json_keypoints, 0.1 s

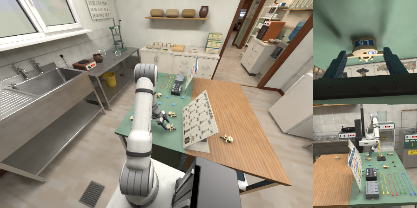R 71 -459 39, -58 -5 -81, 8 -100 0, 68. Base. Head -68 43. Camera -45 73 777, 28 -68 -68, -93 -38 0
{"arm": {"points": [140.8, -452.8, 136.5, 67.4, -415.1, 38.9, 74.9, -502.7, 39.1]}, "base": [0.0, 0.0, 0.000], "head": [-1.184, 0.743]}

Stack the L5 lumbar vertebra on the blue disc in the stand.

{"arm": {"points": [132.2, -452.9, 119.4, 58.8, -415.4, 21.7, 66.4, -503.0, 22.0]}}
